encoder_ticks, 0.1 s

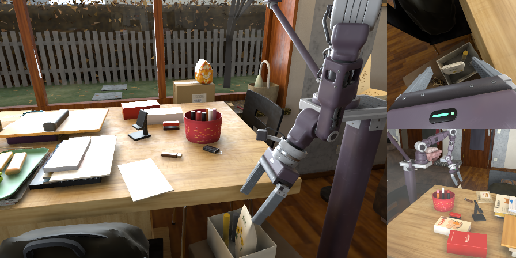R joints -49 66 -2 128 39 -37 21, 431 147 776, 48 -8 -88, -16 -99 0, 110. Camera 697 666 1211, -19 -91 -37, -98 21 -1
1487,2795,2026,3505,2497,1631,2289,110

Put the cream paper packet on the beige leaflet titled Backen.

1497,2849,2038,3476,2487,1604,2300,110
